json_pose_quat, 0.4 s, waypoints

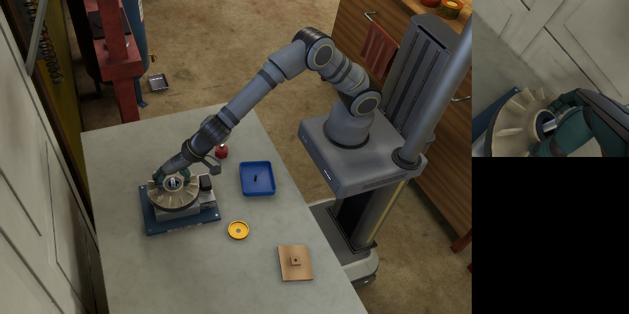R 635 50 103, 5 -3 -100, 99 -12 5, 52, tips 13 7 105, 18 72 105, 3 72 105. Base. Camera 747 733 1011, -26 -60 -76, -94 34 4
{"arm": {"position": [0.635, 0.050, 0.103], "rotation": [0.029, 0.750, 0.661, 0.009], "gripper": 0.052, "thumb": [0.013, 0.007, 0.105], "index": [0.018, 0.072, 0.105], "middle": [0.003, 0.072, 0.105]}, "base": [0.000, 0.000, 0.000]}

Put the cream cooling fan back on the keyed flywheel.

{"arm": {"position": [0.635, 0.050, 0.105], "rotation": [0.027, 0.750, 0.661, 0.007], "gripper": 0.059, "thumb": [0.012, 0.003, 0.105], "index": [0.018, 0.075, 0.105], "middle": [0.003, 0.075, 0.105]}}
